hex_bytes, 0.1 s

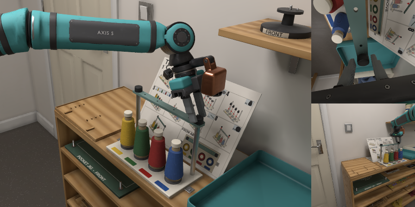R 137 428 768, 32 90 -28, 65 1 76, 36. Camera 648, 2 46 89, 100 -4 0

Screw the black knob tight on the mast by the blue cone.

7FF7F080372D7FE639ACC
